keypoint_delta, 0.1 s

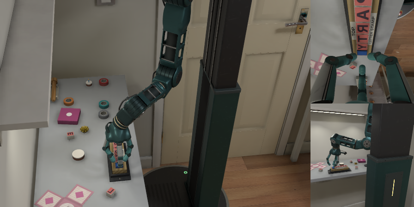R -100 1186 1139, 4 97 -25, 94 -12 -33, 32, tips 0 -24 152, 21 12 152, -21 12 153. Base. Camera 1258, 2 62 78, 100 -3 0

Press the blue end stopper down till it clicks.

R502498490504502520487508524t500504500i496497500m505497500 B500500500
